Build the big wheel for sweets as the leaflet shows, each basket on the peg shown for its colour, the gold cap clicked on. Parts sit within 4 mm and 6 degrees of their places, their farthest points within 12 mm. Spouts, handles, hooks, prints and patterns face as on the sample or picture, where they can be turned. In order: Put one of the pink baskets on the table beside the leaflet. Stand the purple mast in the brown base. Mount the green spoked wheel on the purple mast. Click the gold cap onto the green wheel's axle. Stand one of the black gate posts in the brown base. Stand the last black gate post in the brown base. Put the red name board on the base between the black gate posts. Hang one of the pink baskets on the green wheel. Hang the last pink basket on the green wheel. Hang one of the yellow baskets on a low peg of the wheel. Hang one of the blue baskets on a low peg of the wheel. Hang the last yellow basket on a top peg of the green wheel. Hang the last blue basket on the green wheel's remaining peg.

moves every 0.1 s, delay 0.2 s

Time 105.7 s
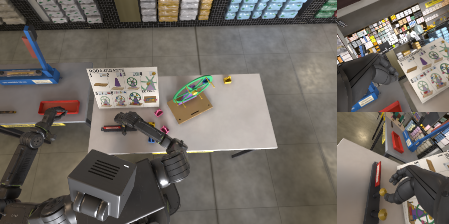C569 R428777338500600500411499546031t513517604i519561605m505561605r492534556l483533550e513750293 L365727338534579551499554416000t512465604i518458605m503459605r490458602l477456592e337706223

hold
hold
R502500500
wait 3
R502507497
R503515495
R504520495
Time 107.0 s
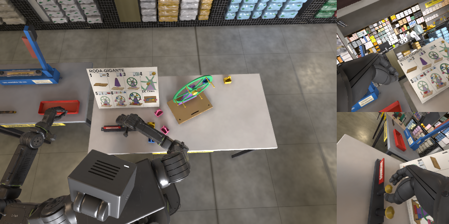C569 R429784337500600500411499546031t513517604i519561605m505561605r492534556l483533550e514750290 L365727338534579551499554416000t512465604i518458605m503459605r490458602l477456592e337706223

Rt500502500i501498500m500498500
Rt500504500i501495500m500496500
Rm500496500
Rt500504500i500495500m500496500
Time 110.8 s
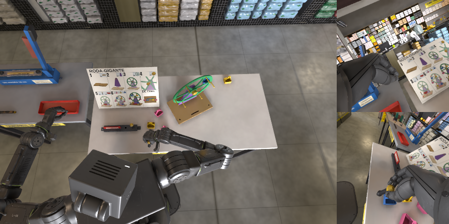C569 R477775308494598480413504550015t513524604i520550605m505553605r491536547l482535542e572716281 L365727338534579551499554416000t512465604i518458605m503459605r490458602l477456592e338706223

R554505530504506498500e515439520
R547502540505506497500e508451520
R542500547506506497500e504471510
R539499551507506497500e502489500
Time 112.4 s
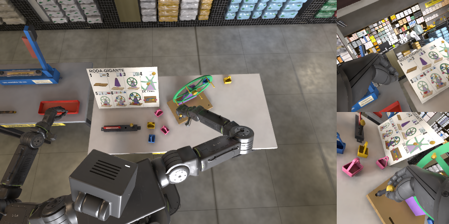C569 R521779352500600500425500566015t512524604i520550605m505553605r491536547l482535542e577691293 L365727338534579551499554416000t512465604i518458605m503459605r490458602l477456592e337707223

hold
R500499498
R499498497
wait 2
R500499499
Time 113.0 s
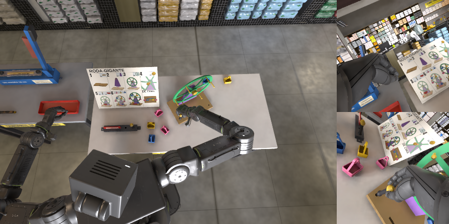C569 R521779352500600500425500566015t512524604i520550605m505553605r491536547l482535542e577690292 L365727338534579551499554416000t512465604i518458605m503459605r490458602l477456592e337707223

Ri499495499m500494497
hold
hold
R501502498
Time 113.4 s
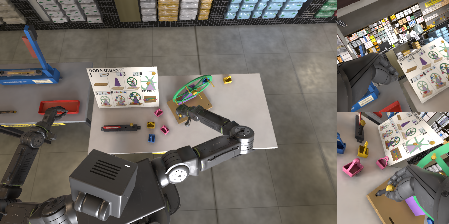C569 R521779352500600500425500566015t512524604i520550606m505553605r491536547l482535542e577690292 L365727338534579551499554416000t512465604i518458605m503459605r490458602l477456592e337707223

R501503498
R501504499
R501502499
R501504499
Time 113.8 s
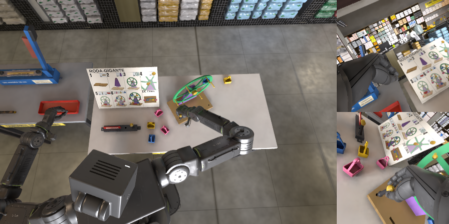C569 R521780352500600499425500566015t512524604i520550606m505553605r491536547l482535542e577692292 L365727338534579551499554416000t512465604i518458605m503459605r490458602l477456592e337707223

R501504499
R500504499
hold
hold
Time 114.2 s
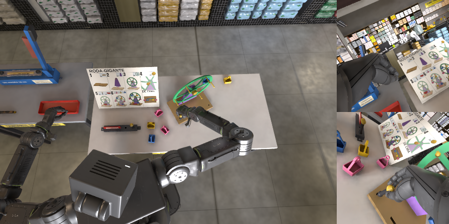C569 R521781352500600499425500566015t512524604i520550606m505553605r491536547l482535542e577694291 L365727338534579551499554416000t512465604i518458605m503459605r490458602l477456592e337707223

hold
R501498499
R500496498
R499496497
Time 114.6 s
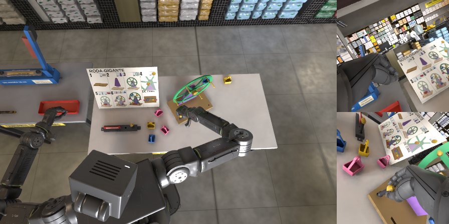C569 R521781352500600500425500566015t512524604i520550606m505553605r491536547l482535542e577694291 L365727338534579551499554416000t512465604i518458605m503459605r490458602l477456592e338707223

R498497495
hold
R499500497
R500502498
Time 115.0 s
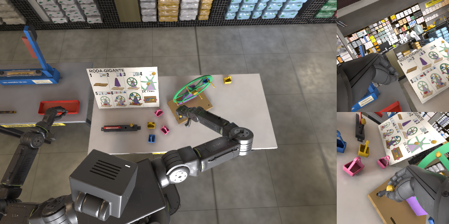C569 R521781351500600499425500566015t512524604i520550606m505553605r491536547l482535542e577692291 L365727338534579551499554416000t512465604i518458605m503459605r490458602l477456592e337707223

R500505499
hold
hold
hold
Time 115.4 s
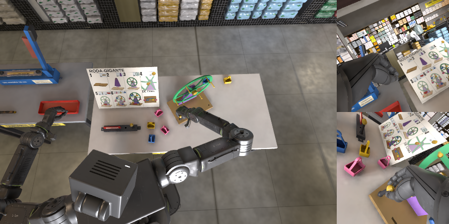C569 R520781351499600500425500566015t512524604i520550606m505553605r491536547l482535542e577694291 L365727338534579551499554416000t512465604i518458605m503459605r490458602l477456592e337707223

hold
R501504498
R501505498
R501505498
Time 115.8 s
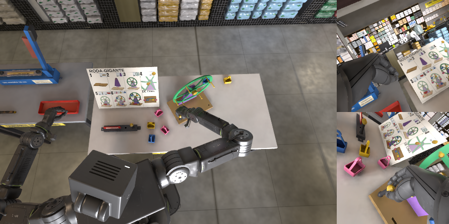C569 R520781351500600500425500566015t512524604i520550606m505553605r491536547l482535542e577695291 L365727338534579551499554416000t512465604i518458605m503459605r490458602l477456592e338707223

hold
hold
hold
R503505500t501517495i499492497m500492498r500500501l500500501
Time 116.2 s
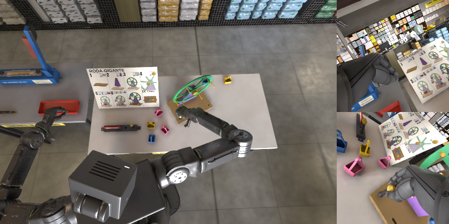C569 R520782351500600500425500566014t512524604i520550606m505553604r491536547l482535542e577696290 L365727338534579551499554416000t512465604i518458605m503459605r490458602l477456592e338707223

R503506501t502520493i499490496m500490497
R503507500t502521493
R503507499r500500499
Rt502520493m500489496r500500499
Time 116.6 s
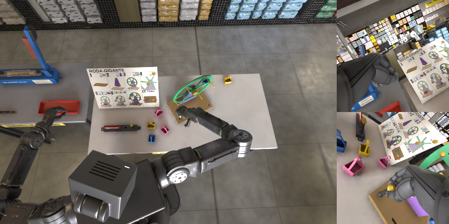C569 R520782352500600500425500566013t512525604i520549605m505553604r491536547l481535543e577696290 L365727338534579551499554416000t512465604i518458605m503459605r490458602l477456592e338707223

hold
hold
R500502499
R499498500t501515495i498494497m499492497
R499498500t500505499i499498499m500497499
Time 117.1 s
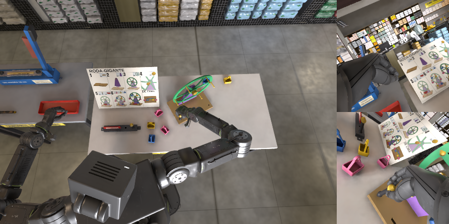C569 R520782352500600500425500566013t512525604i521549605m506553605r491536547l481535543e577696290 L365727338534579551499554416000t512465604i518458605m503459605r490458602l477456592e338707224

Rt500499500i500501500m500500499
Rt500499500m500501500
Rt500499500i500501500m500501500
Rt500498500i500502500m500502500
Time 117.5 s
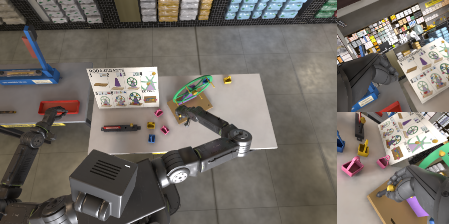C569 R520782353500600499425500566016t512524604i521550605m506555605r491536547l481535543e577696291 L365727339534579551499554416000t512465604i518458605m503459605r490458602l477456592e337707223

Ri500503500m500502500
R500499499i500502500
Ri500505500r500499503l501498502
Ri499504500l500499503
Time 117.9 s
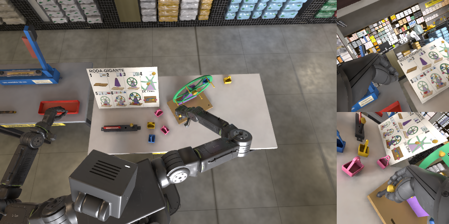C569 R520782353500600500425500566020t512522604i521553605m506557605r491536547l481535543e577696291 L365727338534579551499554416000t512465604i518458605m503459605r490458602l477456592e337707223

Rr500498504l501498504
Rr500499504l500499502
Rr500500503l500500501
Rr500501503l500500501
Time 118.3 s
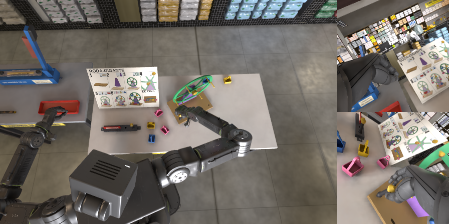C569 R520782353500600500425500566023t512522604i520557605m506557605r492534551l482533546e577696291 L365727338534579551499554416000t512465604i518458605m503459605r490458602l477456592e337707223

Rr500500502
R501497500l501500501
R502494501r500500501l501500501
R502492501t501504500i500496500m500496500r500500501l501500502
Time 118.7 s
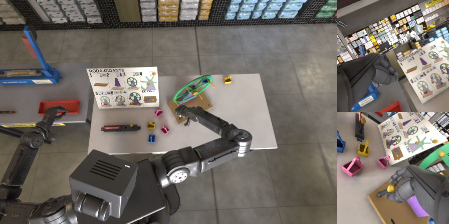C569 R520781353500600500425500566023t512521604i520557605m506557605r492534554l482533548e577696291 L365727338534579551499554416000t512465604i518458605m503459605r490458602l477456592e337707223

hold
Ri500496500m500496500
Rt500503500i500495500m500495500
hold
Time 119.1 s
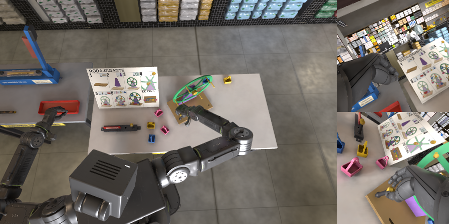C569 R521780353500600500425500566016t513525604i520553605m506553605r492534555l482533550e577693292 L365727338534579551499554416000t512465604i518458605m503459605r490458602l477456592e337707223

Rt500503500i500495500m500495500
Rt500503500i500495500m500495500
Ri500495500m500495500
Rt500503500i500495500m500495500
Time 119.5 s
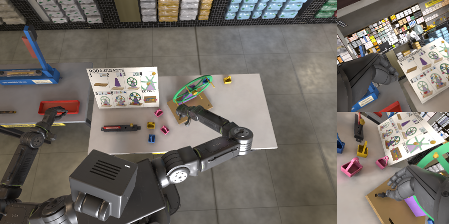C569 R521780353500600500425500566007t513528604i520548605m506548605r492534555l482533550e577693292 L365727338534579551499554416000t512465604i518458605m503459605r490458602l477456592e337707223

Rt500503501i500496500m500496500
Rt500503501
Rt500504500
R501500498t500505500
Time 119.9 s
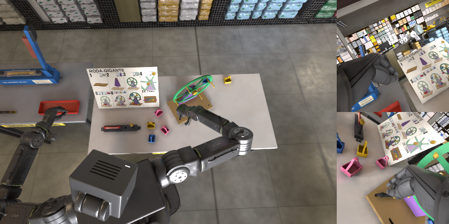C569 R521780353500600500425500566000t513531605i520543606m506542605r492534555l482533550e577693292 L365727338534579551499554416000t512465604i518458605m503459605r490458602l477456592e337707223

R502503496t501510497i498495498m499495498r500500499
R503507495t502521491i497490496m499490495r500500498l500500498
R502512496t502520490i497490495r500500497
R501515497t501511495i498494497m499495497l501500498
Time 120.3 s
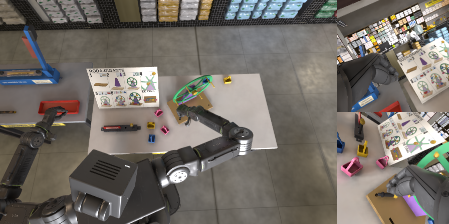C569 R521781353500600500425500566000t513536604i520541605m505540605r492534555l482533549e577693292 L365727338534579551499554416000t512465604i518458605m503459605r490458602l477456592e337707223

R500517498t500502499i499498499m499500499r500500498l501500498
R499514499t500501499i499499500m499501500r500500498l500500498
R499509499r500500498l500500498
Rt500502499r500501498l500501499
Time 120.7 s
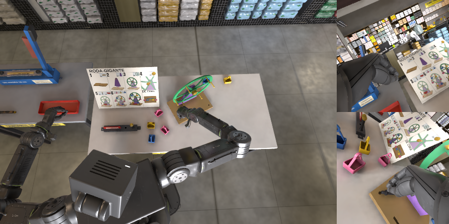C569 R521786352500600499425500566000t513536604i520542606m505541604r492534552l483533546e576700289 L365727338534579551499554416000t512465604i518458605m503459605r490458602l477456592e337707223

Rr500501499
hold
Rm500499500
Rr500500501
R501500500502497499500t500498500i501503501m500504501r500500502l500500501
R501500501504494498500t500489501i501512501m500513501r500499503l501499502
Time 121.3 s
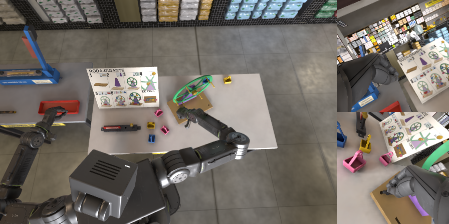C569 R521787352500600500425500566000t513535604i520542606m505541605r492535550l482534545e576702289 L365727338534579551499554416000t512465604i518458605m503459605r490458602l477456592e337707223

R501501503505491497500t499484501i501517501m500516501r500499504l500499502
R501501503506490497500t499486501i500516500m500515500r500499503
R501502503506490497500i499509499l500500501
R501502503506490497500l500500501
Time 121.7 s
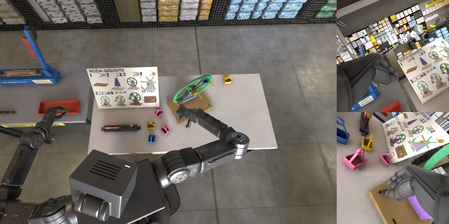C569 R521788353502600505420499559023t512522605i521557607m505556606r492534554l482533548e576702289 L365727338534579551499554416000t512465604i518458605m503459605r490458602l477456592e337707223

R501502503506490497500l500500501
R501502503506489497500l500500501
R500502503506489497500l500500501
R501502503506489497500l500500501
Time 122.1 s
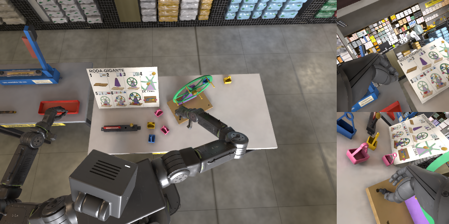C569 R522789355505599512413498549030t512518605i520560606m505560605r492533555l482533549e575703289 L365727338534579551499554416000t512465604i518458605m503459605r490458602l477456592e337707223

R501502502506490496500
R501501503506490497500
R501501503506490497500
R501501503506489497500
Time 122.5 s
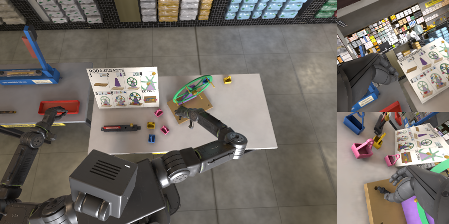C569 R522790356507598520407499538030t512518605i520560606m505560605r492533555l482533550e575705289 L365727338534579551499554416000t512465604i518458605m503459605r490458602l477456592e337707223

R501502503506490497500
R501502502505491497500
R500501501504494498500
hold
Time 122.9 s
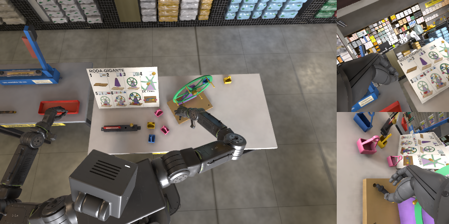C569 R522790358507596527403499526030t512518605i520560606m505560605r492533555l482533550e574708288 L365727338534579551499554416000t512465604i518458605m503459605r490458602l477456592e337707223

hold
hold
hold
R501507502
R502515504
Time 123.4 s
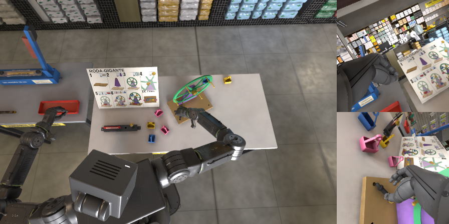C569 R522790358507595529403500523030t512518605i520560606m505560605r492533555l482533550e574708288 L365727338534579551499554416000t512465604i518458605m503459605r490458602l477456592e337707223

R502521506
R502521506500499500500
R501514504
R500507501
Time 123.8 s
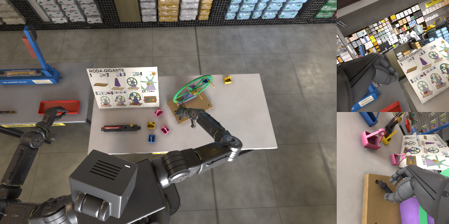C569 R523796360507595529403500523030t512518605i520560606m505560605r492533555l482533550e570715288 L365727338534579551499554416000t512465604i518458605m503459605r490458602l477456592e337707223

R500502499500500499500
Rt500504500i500496500m500497500
Rt500507500i500494500m500495500
Rm500495500
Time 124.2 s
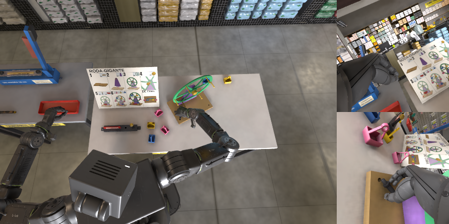C569 R523798361507595529403500523028t512519605i520560606m505560605r492533555l482533550e569717288 L365727338534579551499554416000t512465604i518458605m503459605r490458602l477456592e337707223

Rt500506500i500493500m500495500
Rt500506500i500493500m500495500
Rt500506500i500493500m500495500
Rt500506499i500492499m500494499
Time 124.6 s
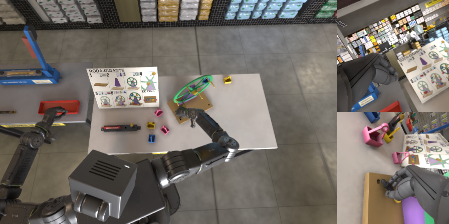C569 R523798361507595529403500523014t512527605i520554606m505553606r492533555l482533550e569717288 L365727338534579551499554416000t512465604i518458605m503459605r490458602l477456592e337707223

Rt500501499m500499499
Rt501507498i500496499m500498499
Rt501512496i499495498m500497498r500501498l500500498
Rt502514496i499495498m500495498r500500497l501500498
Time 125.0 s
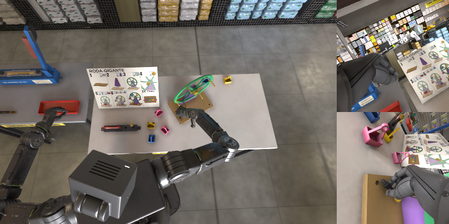C569 R523798361507595529403500523010t512528605i520549606m505551605r492533555l482533550e569717288 L365727338534579551499554416000t512465604i518458605m503459605r490458602l477456592e337707223

hold
Ri499494498r500500498l501500498
Rr500500498
hold
Rr500500498l500500498
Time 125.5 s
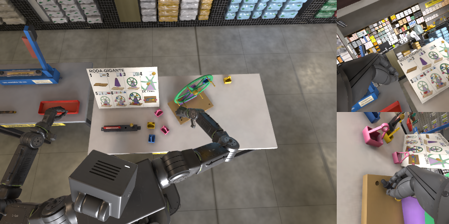C569 R523798361507595529403501523008t512529605i520550606m505551605r492534551l483533546e569717288 L365727338534579551499554416000t512465604i518458605m503459605r490458602l477456592e338707223

hold
Rr500500498l500500498
hold
R500497497t503515495i499493498m500494498r499501498l500501499
R499492494
R498487491l500501499
R498485489499500500500t502511497i498494498m499495498r500501499
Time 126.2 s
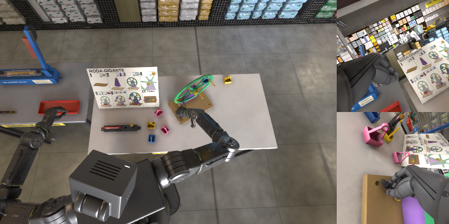C569 R523798360507595529403501523008t512530605i521550606m506551605r492534548l482534544e570716288 L365727338534579551499554416000t512465604i518458605m503459605r490458602l477456592e338707223

R498487491l500501499
Rr500501499
Rt502511496r500501500
hold
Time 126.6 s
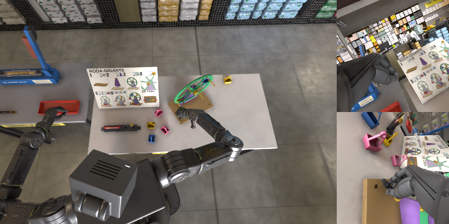C569 R522793358508596528403501523009t512529605i520550606m505551605r492535547l482535543e573711288 L365727338534579551499554416000t512465604i518458605m503459605r490458602l477456592e337707223

hold
hold
Li499503499
Lt501502501i500495502m500497501r500501499
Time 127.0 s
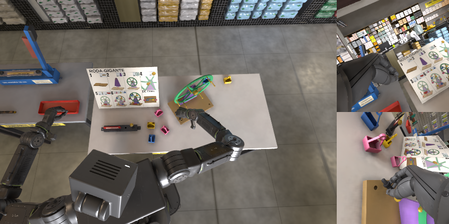C569 R522793357507596528403501523009t513530605i520550606m505551605r492536547l482535543e573710288 L365727338534579551499554416000t512465604i518458605m503459605r490458602l477456592e337707223

Lt500518503i501479503m500486503r501508491l502504497
Lt499534501i502462501m499469503r503514474l507512486
Lt500538499i502462498m501462501r503509462l507514470
Lt501530496i501477496m502467497r501500468l503506465
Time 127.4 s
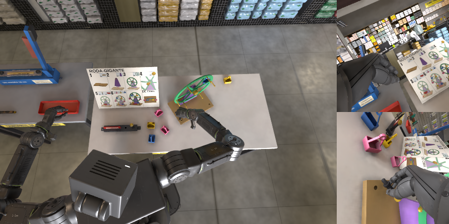C569 R522793357507596528403501523009t513530605i520550606m505551605r492536547l482535543e573710288 L365727338534579551499554416028t512481607i519437609m503444608r492467591l480462587e337707223

Li500488497r499495483l499499476
Lm501491497r499498494l499498490
Lr499499497l500499497
R498498499501499500500 L502501500499500500500t500493501i500502500m500503500r499499497l500499497
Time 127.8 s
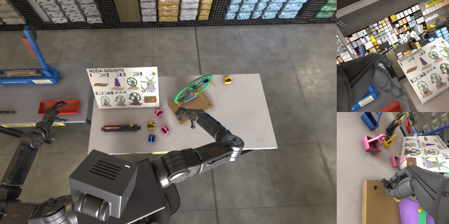C569 R522793357507596528403501523009t513530605i520550606m505551605r492536547l482535543e573710288 L365727338534579551499554416081t513510603i520413605m505412605r492468559l483468553e337707223

R490496497504496501500 L510505504496501499500t500487501i500509500m500509500
R479492496508492501500 L520511509491502498500t500485501i500511500m500512500r500499499
R467489495512488502500 L531517515486504496500t500488500i500508499m500512500
R459487494515486502500 L539521519483505495500t500488500i500509499m500512500
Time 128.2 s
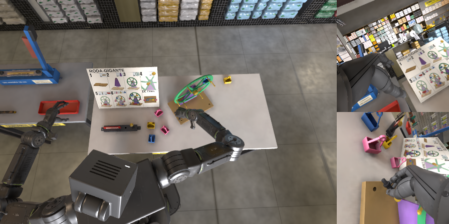C569 R519792357506594532402499519009t513530605i520550606m505551605r492536547l482535543e573711287 L368729340535581547499550414065t513498605i519422606m505419605r491467556l482467550e338708226

R455485494516484502500 L543523521481505495500t500488500i500512500m500512500
R454485494516483502500t502512496i499493497 L544524521481505495500t500493500i500512500m500512500
R455485494516483502500t502513496i499492497m500494498 L544524521481505495500t500496500i500505500m500505500
R455486494516483503500t502515495i499491497m500494497 L545525521480505495500t500501500m500502500
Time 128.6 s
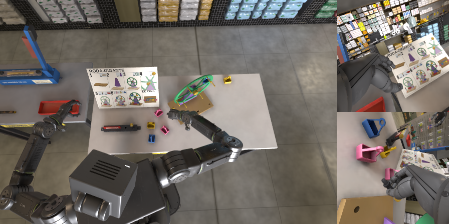C569 R504787356497587549400496501008t513530605i520550606m505551605r492536547l482535543e571714287 L382737346543586526496531405038t513485605i520435605m505434605r492466556l482467550e343715241

R455487494516483503500 L545525521480505496500t500494499i500503500m500502499r500500499
R453487495516483503500 L545525521480505496500t500499500i500503500m500502500r500499500
R453489495516482502500 L544524522481505495500t500493499i500503500m500504500r500500499
R451489496516482502500 L544524522481505495500t501485496i500507498m500508498r500500498l500500498
